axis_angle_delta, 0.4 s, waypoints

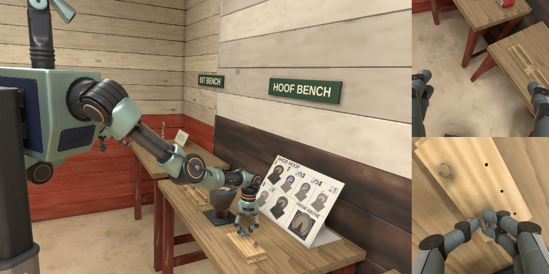R 535 -510 44, 0 0 -100, -40 92 0, 2, tips 0 -10 145, 12 11 146, -12 9 147. L 545 234 280, 67 -1 -75, 27 -93 25, 126, tips 0 75 145, 12 -74 147, -12 -74 147. Base. Camera -456 -837 675, 86 46 -22, 48 -87 4

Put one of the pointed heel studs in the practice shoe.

right position: 0.3 0.6 4.2; rotation: 0.03 0.04 1.00 2.0; gripper: 0.0; thumb: 0.0 1.2 -0.5; index: 0.0 -0.9 -0.3; middle: 0.0 -1.0 -0.4
left position: 0.0 0.0 0.0; rotation: -0.60 0.80 0.09 0.1; gripper: 12.6; thumb: 0.0 0.0 0.0; index: 0.0 0.1 0.0; middle: 0.0 0.1 0.0
base: 0.0 0.0 0.0
